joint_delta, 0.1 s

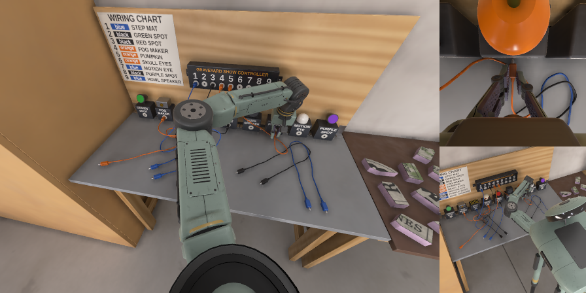R joints -29 98 93 83 -86 -80 -55, 858 -123 40, 26 1 -97, 1 -100 -1, 13. Torso joints 617. Base. Head 11 46. Camera 235 16 548, 69 13 -71, 19 -98 0

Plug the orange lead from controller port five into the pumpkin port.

R507496498481500502511487 B500500500
